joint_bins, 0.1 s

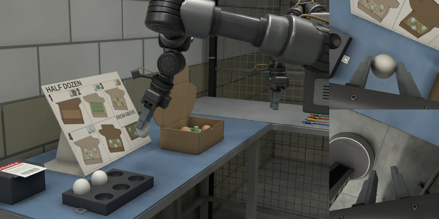R joints 113 39 -117 141 -68 0 -31, 375 -253 981, 3 2 -100, 63 -78 1, 25. L joints 109 40 -117 113 -72 -18 0, 574 321 997, 41 15 -90, 32 -95 -1, 44. Torso joints 757. Base. Camera -229 1340 1308, 57 -80 -20, -82 -58 0

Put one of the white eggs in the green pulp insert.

128 128 128 128 128 128 128 58 126 117 131 125 126 129 133 94 128 128 128 128
